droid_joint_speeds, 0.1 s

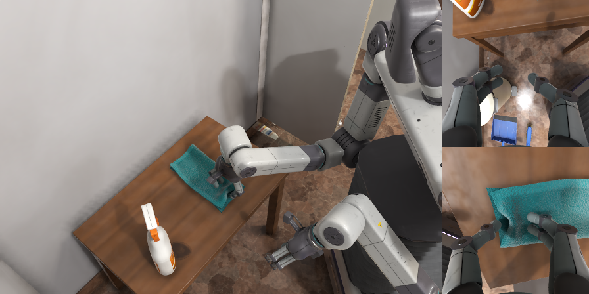R joints 34 -8 -19 107 -11 -107 65, 612 -163 482, 13 -4 -99, 64 -76 11, 44, tips 0 -33 145, 12 28 146, -12 29 146. L joints 17 22 -44 144 -7 -93 86, 494 104 570, 46 -18 -87, -72 -65 -25, 42, tips 0 30 145, 12 -29 147, -12 -29 147. Torso joints 17. Camera 647 531 1567, -2 -62 -78, -100 8 -3

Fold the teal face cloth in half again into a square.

[0.08, -0.04, 0.03, 0.08, 0.02, -0.18, -0.04, 0.62, 0.000, -0.019, 0.004, 0.000, 0.015, 0.000, 0.000, 0.011, 0.000, 0.00, 0.00, 0.00, 0.00, 0.00, 0.00, 0.00, 0.67, 0.000, 0.000, 0.000, 0.000, 0.000, 0.000, 0.000, 0.000, 0.000, 0.000]
